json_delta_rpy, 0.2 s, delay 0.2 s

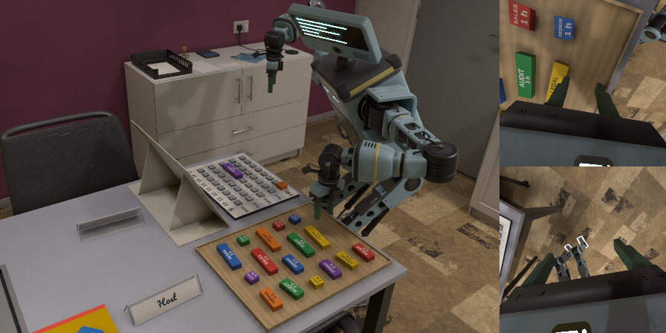R 334 -333 229, 0 1 -100, -35 -94 -1, 110. L 334 450 71, -1 0 -100, -91 -42 1, 48. Base. Camera 839 1611 945, -18 -85 -50, -98 19 4

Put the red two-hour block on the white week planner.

{"left": {"position": {"x": -25.3, "y": 41.1, "z": -0.1}}}
